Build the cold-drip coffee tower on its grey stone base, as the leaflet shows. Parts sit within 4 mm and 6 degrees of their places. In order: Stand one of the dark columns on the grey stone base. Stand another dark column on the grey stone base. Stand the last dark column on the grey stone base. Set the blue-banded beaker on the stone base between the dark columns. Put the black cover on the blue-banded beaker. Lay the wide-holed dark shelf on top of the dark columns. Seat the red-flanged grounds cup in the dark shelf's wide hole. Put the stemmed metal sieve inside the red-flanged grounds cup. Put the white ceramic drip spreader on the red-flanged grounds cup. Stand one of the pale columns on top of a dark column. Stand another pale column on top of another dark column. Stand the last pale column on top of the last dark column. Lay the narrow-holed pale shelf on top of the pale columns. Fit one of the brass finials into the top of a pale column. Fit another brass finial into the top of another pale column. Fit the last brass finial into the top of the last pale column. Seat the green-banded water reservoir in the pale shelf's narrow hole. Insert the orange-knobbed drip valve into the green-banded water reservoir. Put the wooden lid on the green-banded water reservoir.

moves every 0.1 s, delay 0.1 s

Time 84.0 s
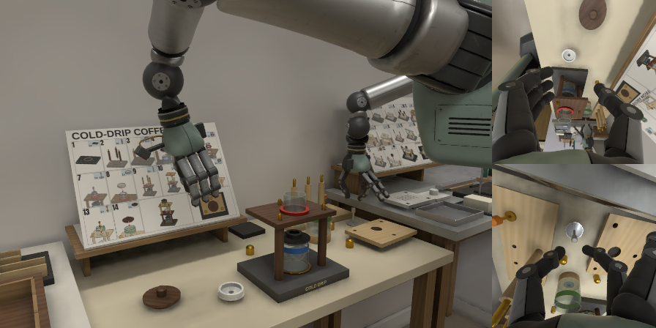C512 R587590559501600500578500438026t500477645i523603629m500521647r477602629e653485559 L468552441522597514448500586065t500542645i523460646m500459647r477460646e479464364

R501510499t500501500 L506509501499498501500t500504500i500496500m500498500r500496500
R501521498t500504499i500498502m500495499r500499501 L512520503497497503500
R501524499t500502500i500500501m500499500r500501500 L516530504496495505500t500503500r500497500
R500519500t500504500m500496500 L520536506495494506500
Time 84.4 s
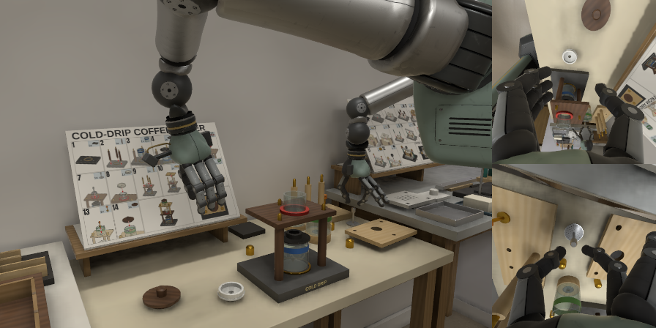C512 R587596558501600500578499438023t500479645i523602630m500519646r477602629e652487560 L471558442518598511446500584069t500544645i523457646m500458647r477457646e479466365

R500510499t500505500m500496500 L522539506494494507500
L523541506494494508500e494512526
R501499499t500505500i500501499m500496500e496496501 L522542505495494508500
Rt500505500m500496500e495495501 L520543505495494507500
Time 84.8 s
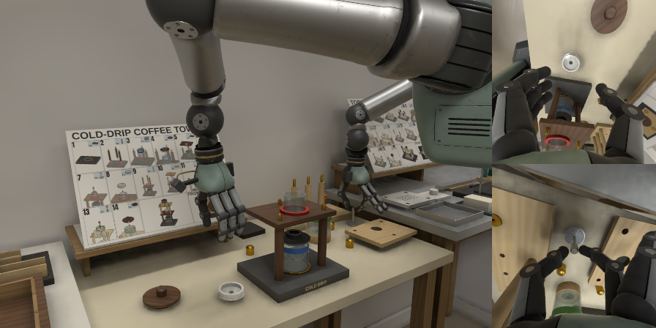C512 R587601558501600500578499438014t500483645i523601631m500515646r477602630e650489560 L480576445507600504438501578070t500545645i523457646m500457647r477457646e477472372

Rt500505500m500496500 L515543504496496505500
Rt500501500m500498500 L509541501498498503500
Rt500503498i500501499m500494497r500499500 L505533500500499501500
R501497499t500506497i500497502m500489495r500496503 L503523499
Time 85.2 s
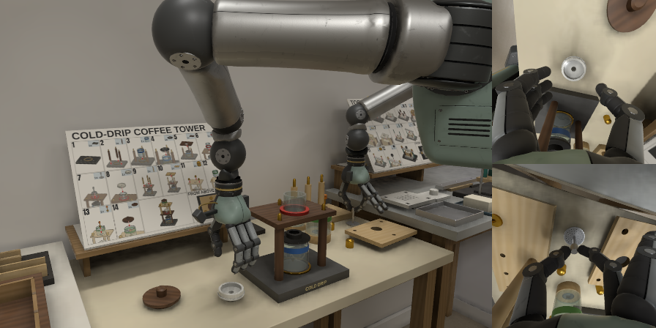C512 R587601559501600500578500438010t500486645i523601631m500514647r477602630e649487560 L485594446500600500434501575070t500545645i523457646m500457647r477457646e475481384

R501488499t500507497i500494505m500488495r500493506 L501512498
R500476498t500508497i500493505m500488495r500494505
R497464493i500495504r500496503 L500499499
R493459486i500497502r500496503
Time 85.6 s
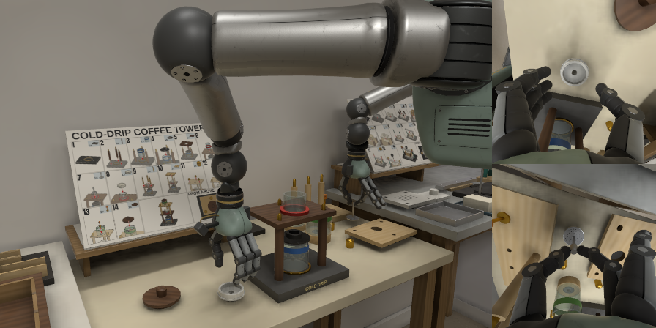C512 R587594558501600500578500437008t500486644i523592638m500512646r477593637e651486560 L486599446501600500434500575070t500545645i523457646m500457647r477457646e475485385

R484463474i500499501
R476471463
R472475457
R473477456e458485502
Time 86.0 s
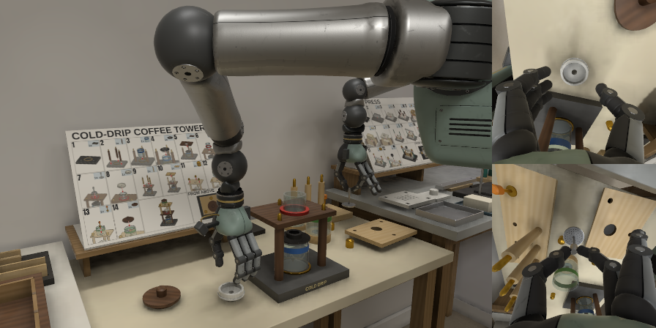C512 R579579547500600501578500437008t500486644i523589640m500512646r477590639e648481560 L486598446501600500434500575070t500545645i523457646m500457647r477457646e475485385

R473477456e454478499
R474477457e452474495
R474477456e450470490
R473477457e451470486
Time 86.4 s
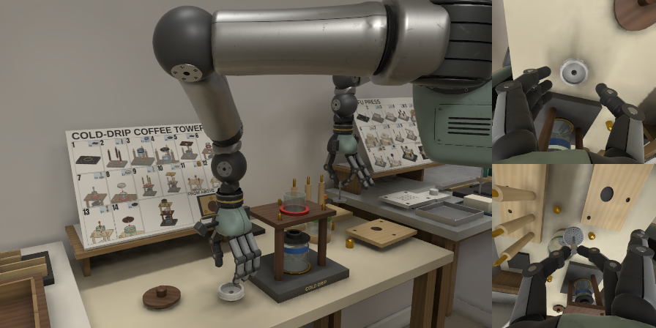C512 R566570529501600501578500437008t500486644i523589640m500512646r477590639e629473561 L485598446501600500434500575070t500545645i523457646m500457647r477457646e475485385

R473476458e453476483
R474477458e456482482
R474477457e456477476
R473477457e458472471
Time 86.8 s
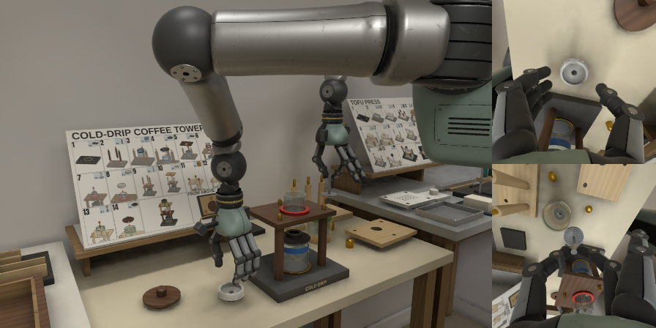C512 R554560511501600501578500437008t500486644i523589640m500512646r477590639e609461555 L485598446501600500434500575070t500545645i523457646m500457647r477457646e475485385

R474477458e462477471
R474477458e464484471
R474477458
R474477457
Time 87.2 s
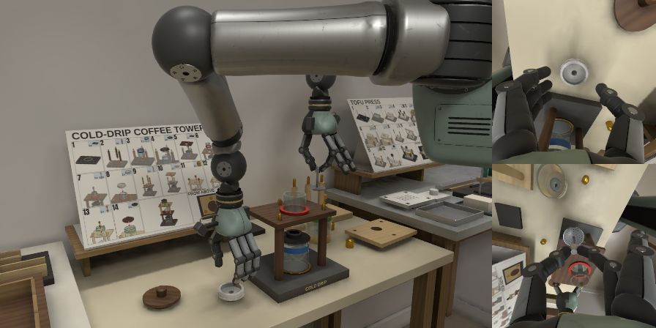C512 R541550493501600501578500437008t500486644i523589640m500512646r477590639e591451543 L485598446501600500434500575070t500545645i523457646m500457647r477457646e475485385

R474477458
R474478458
R477486463500500500500
R481496469e478497470
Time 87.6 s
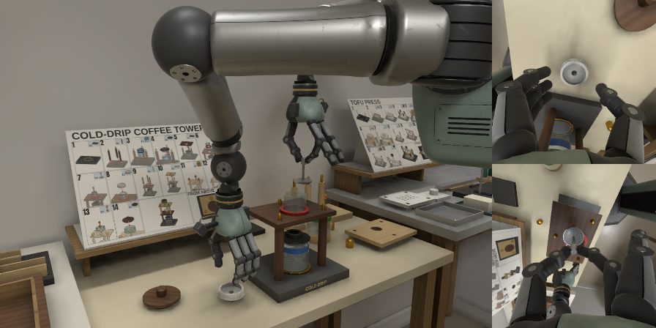C512 R529541475501600501578500437008t500486644i523589640m500512646r477590639e577446529 L485599446501600500434500575070t500545645i523457646m500457647r477457646e475485385

R490508482
R498515495
R502511501
hold
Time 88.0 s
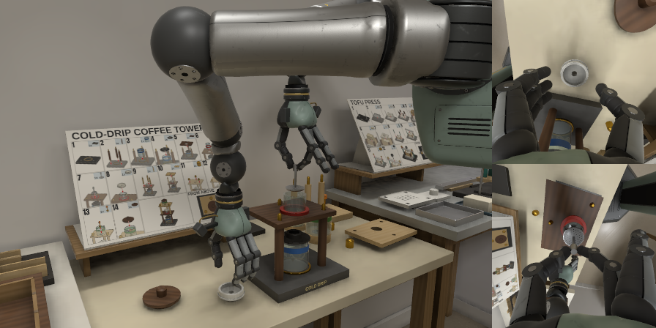C512 R524545469501600501578500437008t500486644i523589640m500512646r477590639e570447521 L485599446501600500434500575070t500545645i523457646m500457647r477457646e475485385

R502500500
hold
hold
hold
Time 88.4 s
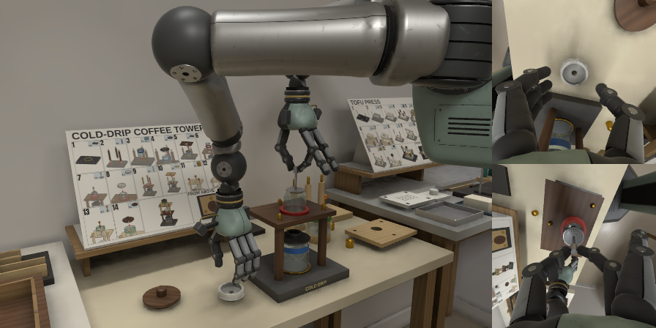C512 R524545469501600501578500437008t500486644i523589640m500512646r477590639e570448521 L485598446501600500434500575070t500545645i523457646m500457647r477457646e475485385

R502499502
R502499503
L502499501
hold
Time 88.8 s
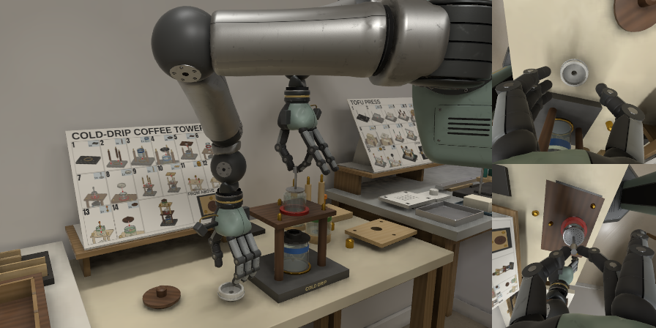C512 R524545469501600501578500437008t500486644i523589640m500512646r477590639e570448522 L485599446501600500434500575070t500545645i523457646m500457647r477457646e475485385

R502499500 L501499500
hold
R502500500
R501501499
R501501498
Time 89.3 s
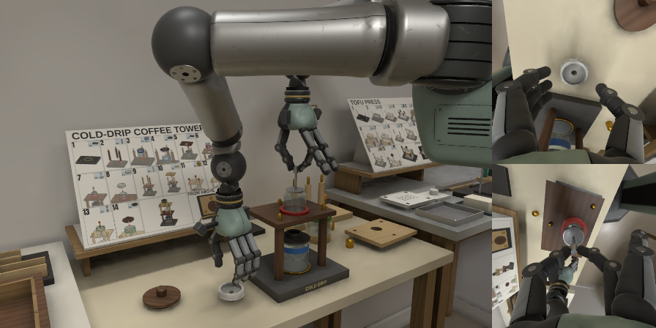C512 R524546469501600501578500437008t500486644i523589640m500512646r477590639e570448522 L485599446501600500434500575070t500545645i523457646m500457647r477457646e475485385

R501501499
R501501500
hold
R502502500
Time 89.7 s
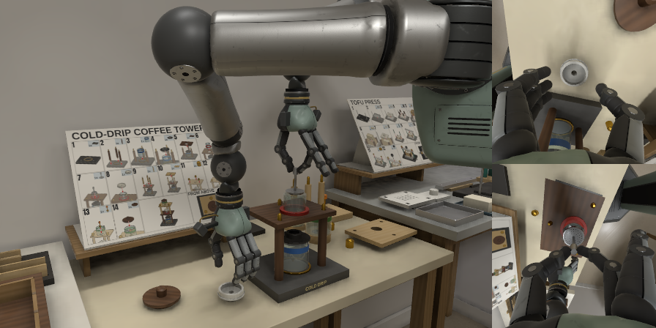C512 R524546469501600501578500437008t500486644i523589640m500512646r477590639e569448521 L485599446501600500434500575070t500545645i523457646m500457647r477457646e475485385

R502504500
R502505500
R501504501
R501504501
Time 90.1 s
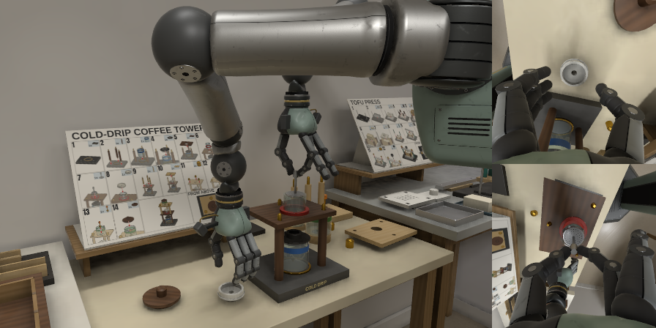C512 R524548469501600501578500437008t500486644i523589640m500512646r477590639e569449521 L485599446501600500434500575070t500545645i523457646m500457647r477457646e475485385

R502504500
R502504500
R502505500
R502505500
